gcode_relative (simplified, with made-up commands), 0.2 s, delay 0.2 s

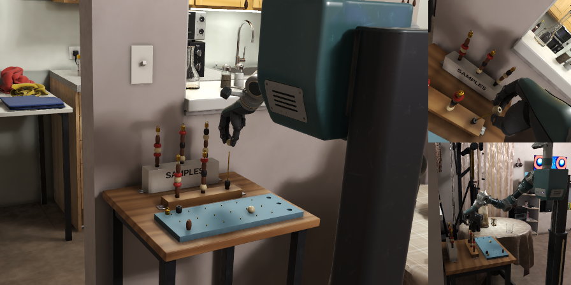R 605 -154 179, 5 0 -100, 100 2 5, 14, tips 15 33 124, 24 62 124, 7 62 125, -10 41 60, -21 40 54. Base. Camera -636 640 574, 83 -49 -26, -50 -86 5

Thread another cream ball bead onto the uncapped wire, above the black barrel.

G91 G1 X1.8 Y-1.0 Z-7.1 A0.0 B0.0 C0.0 S0.0
